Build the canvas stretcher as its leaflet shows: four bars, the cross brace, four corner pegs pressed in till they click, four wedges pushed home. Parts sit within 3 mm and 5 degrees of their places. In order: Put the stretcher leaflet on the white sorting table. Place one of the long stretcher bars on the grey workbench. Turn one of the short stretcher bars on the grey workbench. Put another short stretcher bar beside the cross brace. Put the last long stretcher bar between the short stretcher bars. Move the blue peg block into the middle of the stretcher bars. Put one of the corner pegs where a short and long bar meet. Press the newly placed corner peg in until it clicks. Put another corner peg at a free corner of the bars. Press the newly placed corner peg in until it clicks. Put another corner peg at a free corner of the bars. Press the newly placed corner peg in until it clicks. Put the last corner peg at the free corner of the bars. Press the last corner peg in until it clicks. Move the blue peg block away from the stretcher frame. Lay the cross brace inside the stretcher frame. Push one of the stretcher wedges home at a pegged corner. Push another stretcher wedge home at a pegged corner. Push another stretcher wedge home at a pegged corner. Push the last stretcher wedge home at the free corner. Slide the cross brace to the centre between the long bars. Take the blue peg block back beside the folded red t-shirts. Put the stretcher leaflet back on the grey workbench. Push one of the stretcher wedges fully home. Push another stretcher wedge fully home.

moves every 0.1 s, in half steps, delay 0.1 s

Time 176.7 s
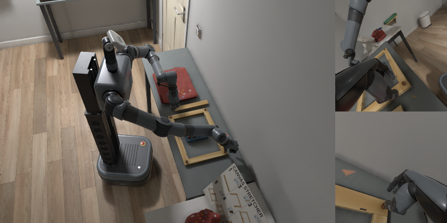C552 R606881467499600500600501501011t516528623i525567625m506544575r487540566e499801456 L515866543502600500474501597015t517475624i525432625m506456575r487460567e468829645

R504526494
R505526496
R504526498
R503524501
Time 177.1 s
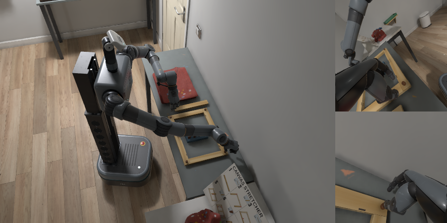C552 R606880467499600500600501501013t518526624i525567625m506544575r487540566e499801457 L515866543502600500474501597015t517475624i525432625m506456575r487460567e468829645

hold
hold
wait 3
R504526498499500498500
R506526499
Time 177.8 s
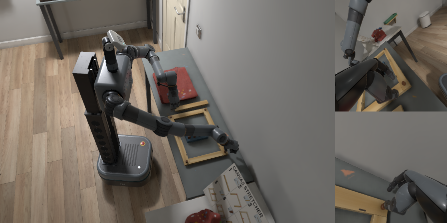C552 R606880467499600500600501501013t517526624i525567625m506544575r487540566e499801457 L515866543502600500474501597015t517475624i525432625m506456575r487460567e468829645

R505528502
R502528504t501505499
R497528503t501506499
R495528502
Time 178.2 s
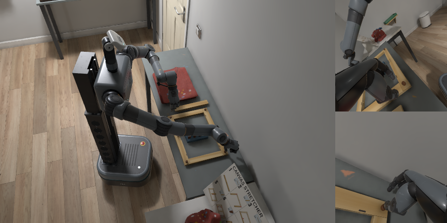C552 R606881467500600499600500501014t516525623i525567625m506544575r487540566e499802458 L515866543502600500474501597015t517475624i525432625m506456575r487460567e468829645

R495526498t503505500
R498526495
R501526493
R503526492
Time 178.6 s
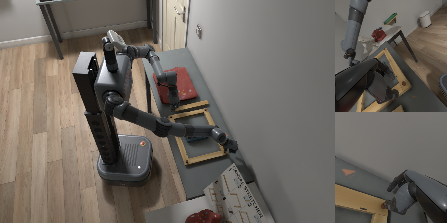C552 R606881467500600500600500501011t517528623i525567625m506544575r487540566e498801456 L515866543502600500474501597015t517475624i525432625m506456575r487460567e468829645

R506526493t502502500
R507526497t501502500
R504526500
R502524504t500503500
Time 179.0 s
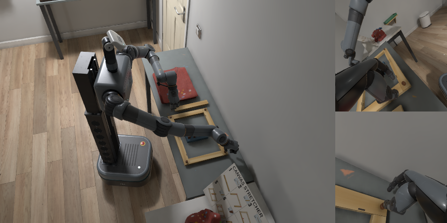C552 R606880466500600500600500501013t518526624i525567625m506544575r487540566e499802457 L515866543502600500474501597015t517475624i525432625m506456575r487460567e468829645

Rt500504500
hold
hold
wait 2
R506526499
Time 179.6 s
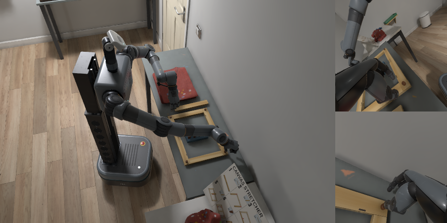C552 R606880467500600500600500501013t517526624i525567625m506544575r487540566e499801457 L515866543502600500474501597015t517475624i525432625m506456575r487460567e468829645

R509528500t501504499
R503530503
R500528504
R497528503t502506499
